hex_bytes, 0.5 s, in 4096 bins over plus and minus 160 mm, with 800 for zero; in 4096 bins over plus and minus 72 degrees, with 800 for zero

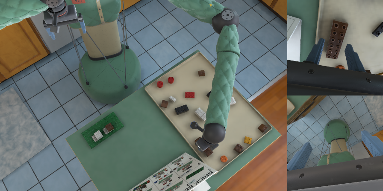R -316 886 660, 0 100 0, -97 0 -22, 110. L 248 1287 311, 0 100 0, 81 0 59, 47. Camera 1335, -3 91 40, 100 3 0

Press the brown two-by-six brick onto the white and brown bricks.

8018028018008008000007F78069388027F580193B
